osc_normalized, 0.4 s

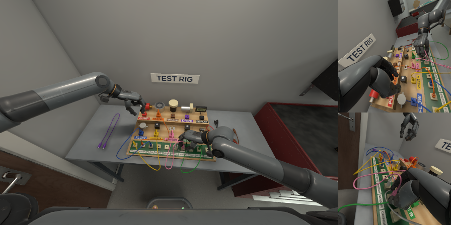R 398 -82 55, -12 30 -95, 64 75 16, 17, tips 17 31 123, 25 63 124, 6 65 124, -13 42 64. L 520 161 202, -18 -13 -97, -47 88 -3, 21, tips 17 -29 123, 25 -66 124, 6 -65 124, -13 -40 66. Base. Head 0 49. Camera 128 0 642, 66 0 -75, 0 -100 0

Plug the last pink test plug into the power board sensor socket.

[0.048, -0.045, 0.245, 0.000, 0.000, 0.000, 0.37, 0.000, 0.000, 0.000, 0.006, 0.034, 0.006, 0.000, 0.000, 0.000, 0.002, -0.010, 0.014, 0.120, 0.547, -0.066, -0.082, -0.053, -0.214, 0.67, 0.000, 0.010, 0.005, 0.000, 0.000, 0.000, 0.000, 0.000, 0.000, 0.000, 0.000, 0.007, 0.000, 0.000, 0.000, 0.000, 0.000]
